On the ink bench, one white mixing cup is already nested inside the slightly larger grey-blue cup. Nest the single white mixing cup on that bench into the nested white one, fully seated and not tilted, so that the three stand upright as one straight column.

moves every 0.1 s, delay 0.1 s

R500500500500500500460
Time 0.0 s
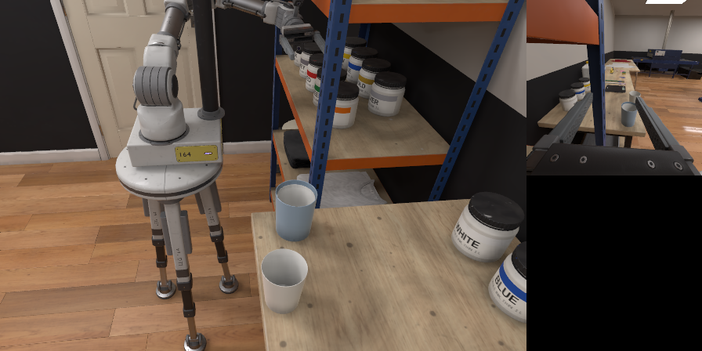C538 R529577475519511403402506482080e435558559

R494498507501500499460
R484495517504500498460
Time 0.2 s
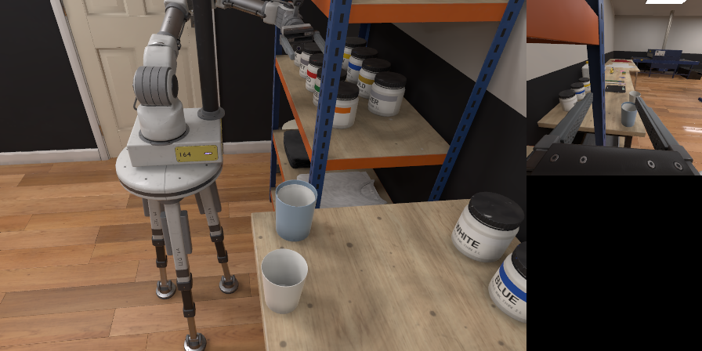C538 R529577475519511402402506482079e435558559

R472492528506501497466
R465489535508501497500
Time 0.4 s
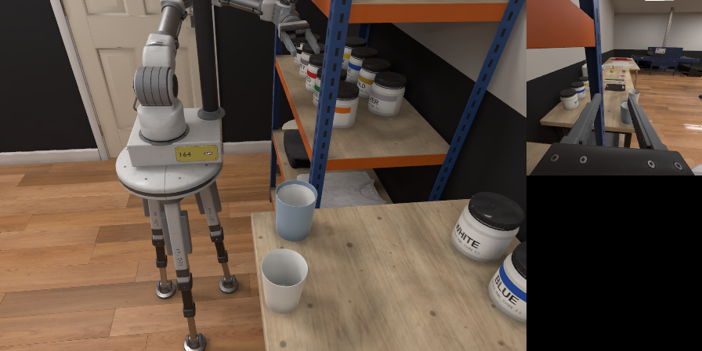C538 R525576479519514403402508482043e432557559

R462489539509501497500
R459488542510500497500
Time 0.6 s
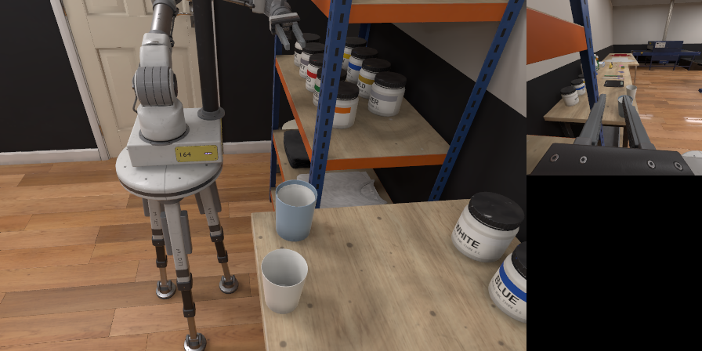C538 R519574486519519404402511483031e424554558

R457490542510500497500
R457490542510500497500e456494486
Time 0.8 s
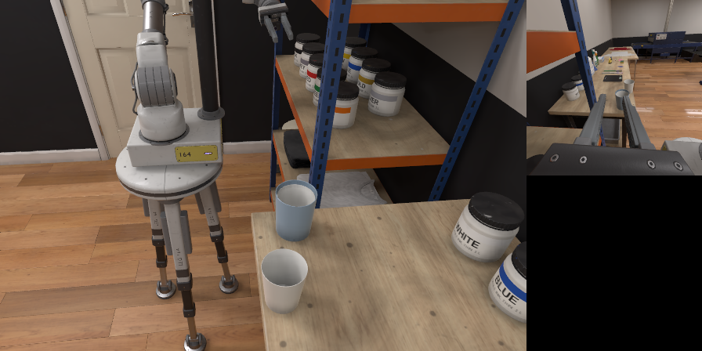C538 R511572494520525405403514483031e415551555

R457491540511500496500e459497486
R458492539511500496500
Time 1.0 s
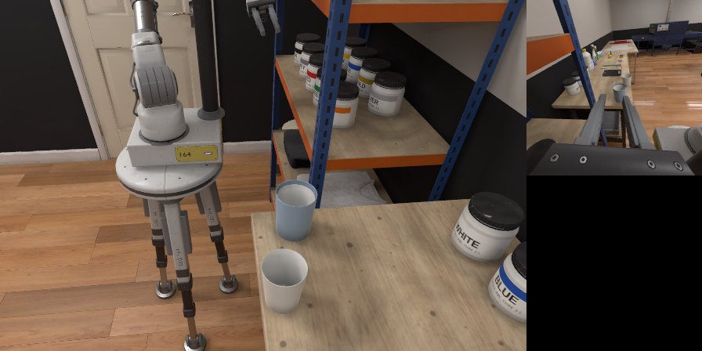C538 R502570502521531407403518484031e406549552

R456493538511499496500
R455493537512499497500
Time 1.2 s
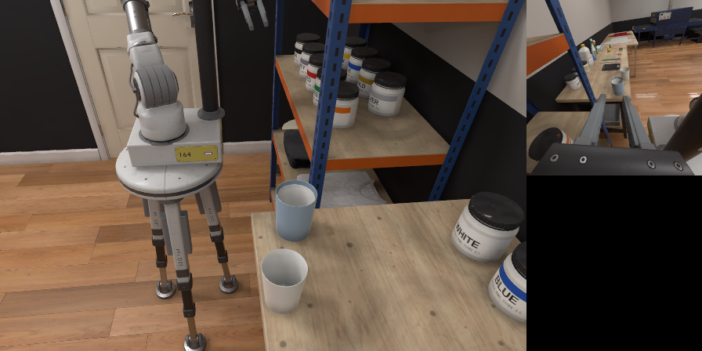C538 R494569510523537410404522484031e398549549

R454494535513498497500
R452495534513498496500
